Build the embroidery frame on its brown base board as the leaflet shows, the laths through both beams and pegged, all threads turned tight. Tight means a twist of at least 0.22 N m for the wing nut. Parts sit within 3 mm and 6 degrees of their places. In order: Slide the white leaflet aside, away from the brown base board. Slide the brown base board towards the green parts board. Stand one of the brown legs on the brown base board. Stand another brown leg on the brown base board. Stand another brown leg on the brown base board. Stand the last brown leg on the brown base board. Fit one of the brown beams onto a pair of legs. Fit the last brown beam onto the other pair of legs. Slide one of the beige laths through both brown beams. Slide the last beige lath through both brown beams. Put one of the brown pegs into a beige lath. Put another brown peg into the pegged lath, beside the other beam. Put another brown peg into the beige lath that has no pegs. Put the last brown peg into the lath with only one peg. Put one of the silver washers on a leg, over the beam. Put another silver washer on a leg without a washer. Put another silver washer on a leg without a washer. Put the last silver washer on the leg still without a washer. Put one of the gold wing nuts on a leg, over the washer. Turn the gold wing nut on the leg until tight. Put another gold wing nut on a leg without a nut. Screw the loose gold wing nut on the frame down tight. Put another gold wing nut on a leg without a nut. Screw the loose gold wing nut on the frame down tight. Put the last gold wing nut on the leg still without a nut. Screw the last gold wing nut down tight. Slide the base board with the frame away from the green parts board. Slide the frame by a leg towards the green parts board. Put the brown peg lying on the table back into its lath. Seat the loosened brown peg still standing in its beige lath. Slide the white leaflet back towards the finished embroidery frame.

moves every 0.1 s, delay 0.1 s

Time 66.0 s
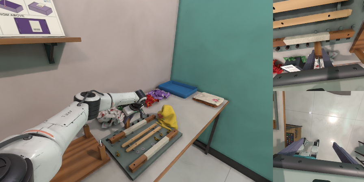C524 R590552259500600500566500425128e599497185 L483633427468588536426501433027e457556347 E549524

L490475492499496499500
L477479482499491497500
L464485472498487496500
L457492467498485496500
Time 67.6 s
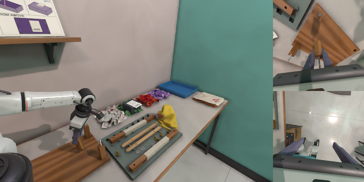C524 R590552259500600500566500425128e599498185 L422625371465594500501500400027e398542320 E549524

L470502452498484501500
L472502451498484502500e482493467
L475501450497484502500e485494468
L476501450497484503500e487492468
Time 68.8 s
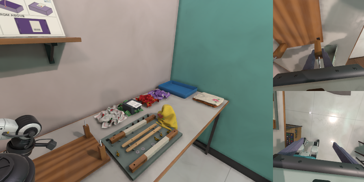C524 R590552259500600500566500425128e599498185 L389626309464588469566500425027e382529274 E549524

L499500497
hold
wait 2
L501502501
L502503502
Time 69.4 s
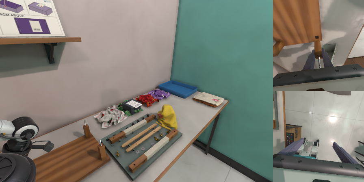C524 R590552259500600500566500425128e599497185 L389626308464588468566500425027e382528274 E549524

L502504503
L502504503
L502504502
L502504502
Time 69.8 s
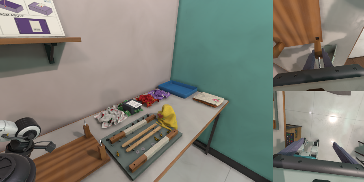C524 R590552259500600500566500425128e599497185 L390628309464588468566500425027e382529276 E549524

L502505501
L501505501
L500505501
L500504500
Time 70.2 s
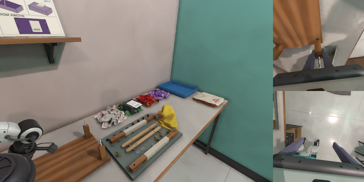C524 R590552259500600500566500425128e599497185 L391630310464588468566500425027e382529278 E549524

L500504500
L500505500
L500505500
L500505500
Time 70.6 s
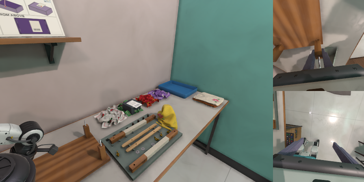C524 R590552259500600500566500425128e599497185 L391632310464588468566500425027e382530279 E549524

L500505500
L500505500
L500505500
L500504500
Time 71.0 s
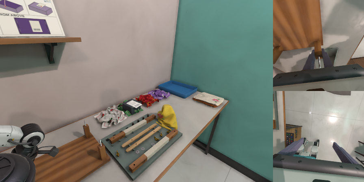C524 R590552259500600500566500425128e599497185 L391634310464588468566500425027e382531280 E549524

L500503500
hold
L500500500
hold
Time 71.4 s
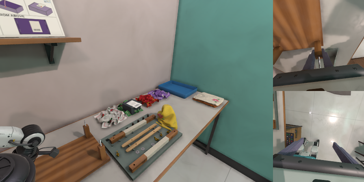C524 R590552259500600500566500425128e599498186 L390635310464588468566500425027e382531281 E549524

hold
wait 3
L500500500500500500517
hold
hold
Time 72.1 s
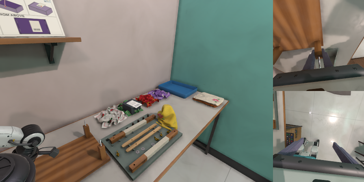C524 R590552259500600500566500425128e599497185 L391635310464588468566500425029e382531281 E549524

hold
hold
hold
L500493500
L500486500
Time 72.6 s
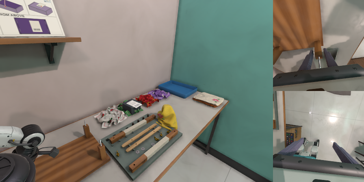C524 R590552259500600500566500425128e599497185 L391635310464588468566500425044e382530280 E549524

L500482499
L500481500500499500496
L500479501e500494489
L504478502e500496492
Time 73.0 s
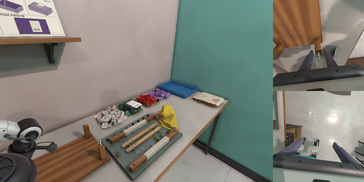C524 R590552259500600500566500425128e599497185 L391626310464588468567500425044e382527276 E549524

L519480509501500499500e500499503
L533483517502500497500e501504516
L542490522502500497500e501510528
L546497524503500497500e503513536
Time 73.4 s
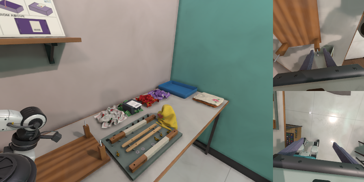C524 R590552259500600500566500425128e599497185 L401618315467590471567500425040e382529282 E549524

L548502525503500496500e505514539
L548504525503500496500e509515542
L547505525503500496500e512514541
L547506525503500496500e514514540
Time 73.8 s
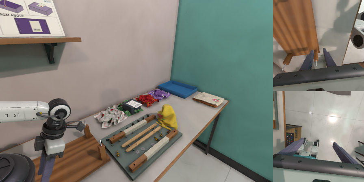C524 R590552259500600500566500425128e599498185 L422619326471592475566500425040e387535300 E549524

L547506524503500496500e519514540
L547506525504500496500
L547505525504500496500
L548504525504500495500
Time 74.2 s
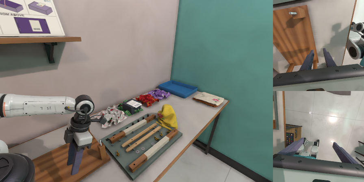C524 R590551259500600500566500425128e599497185 L443621337476595479566500425040e396540318 E549524

L548506524504500495500
L547506524504500496500
L547505525503500496500
L547505525503500496500
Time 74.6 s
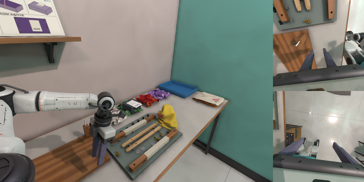C524 R590551259500600500566500425128e599497185 L464623348482597484567500425040e410545332 E549524

L547505525504500496500e533506524
L547505525505500496500
L547504526505500496500
L547505525504500496500
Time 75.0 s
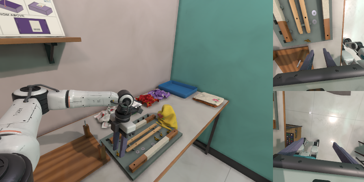C524 R590552259500600500566500425128e599497185 L483626358487598488567500426040e422548339 E549524

L548505525504500495500
L547505525504500496500
L547505525504501496500
L547505525504501495500
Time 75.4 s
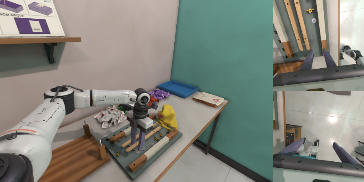C524 R590552259500600500566500425128e599497185 L506628370493600494567500426040e444553347 E549524

L546505524504500496500
L543505523504500496500
L533503518504500497500
L521502512503500498500
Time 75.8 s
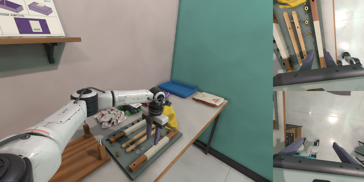C524 R590552259500600500566500425128e599497185 L526630380498600498567500425040e462555347 E549524

L510501507
hold
hold
hold
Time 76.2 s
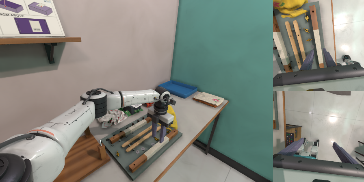C524 R590552259500600500566500425128e599497185 L530630383500600500567500425040e464555347 E549524

L500509500
L501518500
L501522500
L500521500
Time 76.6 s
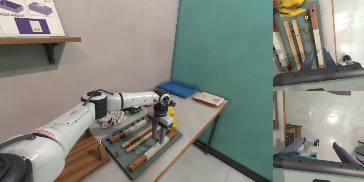C524 R590552259500600500566500425128e599497185 L530635383500600500567500425040e465558347 E549524

L500520500500500499500
L500518499
L500513500
L500509500
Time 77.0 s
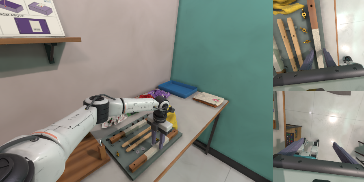C524 R590552259500600500566500425128e599497185 L530644383500600500567500425040e466561346 E549524

hold
hold
hold
L500500500500500500460
hold
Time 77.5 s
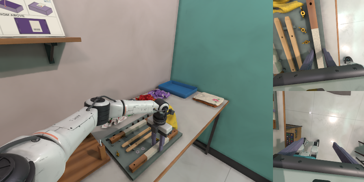C524 R590552259500600500566500425128e599497185 L530645383501600500567500425040e466561346 E549524

hold
hold
hold
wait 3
L499492500e499493502
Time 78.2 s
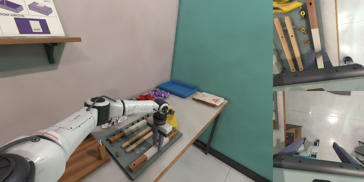C524 R590552259500600500566500425128e599497185 L530645383501600500567500425026e466561346 E549524

L499482500
L499465500
L496453500
L487444500
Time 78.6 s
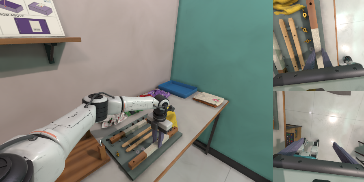C524 R590552259500600500566500425128e599497185 L530635383501600501566500425026e463555347 E549524

L475444499
L460453498
L447465498
L439479497
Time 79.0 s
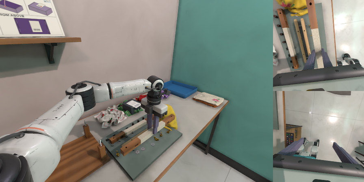C524 R590552259500600500566500425128e599498185 L516613382501600501566500425026e445547347 E549524

L435491497
L434497497
L433500497
L433501497
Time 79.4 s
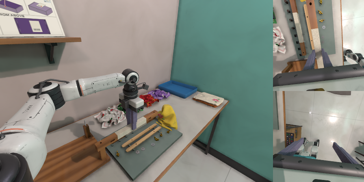C524 R590552259500600500566500425128e599498185 L491609381501600501566500425026e426546342 E549524

L434500498
L434499497
L434499497
L435500497e468497468
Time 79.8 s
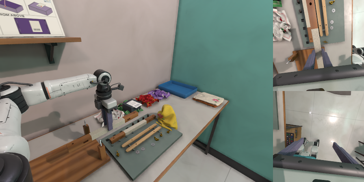C524 R590552259500600500566500425128e599498185 L462609380501600500566500425026e406544328 E549524

L435500497e473501469
L434499498
L434500498
L434500497
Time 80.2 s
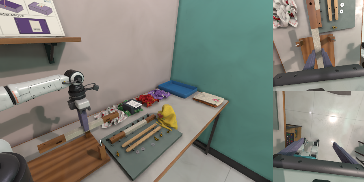C524 R590552259500600500566500425128e599497185 L432609379501600500566499425026e393543314 E549524

L435499497
L439499498e491500482
L445500498e494502488
L460500498e496502491
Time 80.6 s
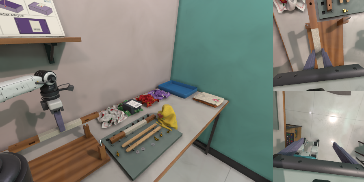C524 R590552259500600500566500425128e599497185 L401609377501600500566499425026e387542303 E549524

L475499499e498501495
L489499500e500498499
Le500499499
L500499500
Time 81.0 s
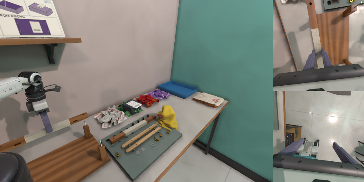C524 R590552259500600500566500425128e599498185 L391609377501600500566500425026e387542302 E549524

hold
hold
L501503500
L501506501500501500500
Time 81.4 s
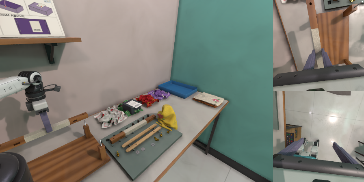C524 R590552259500600500566500425128e599498185 L391609377500600500567500425026e387542302 E549524

L500506501
L500505501
hold
hold
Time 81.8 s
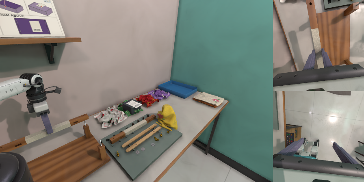C524 R590552259500600500566500425128e599498185 L391612377501600500566500425026e387542302 E549524

hold
L500500500
L500503500500499500500
L500505500
L500505500
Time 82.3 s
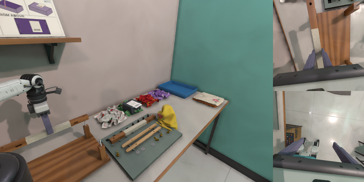C524 R590552259500600500566500425128e599498185 L391613377500600500566500425026e387542302 E549524

L500505500
L500505499
L500506499
L500506499
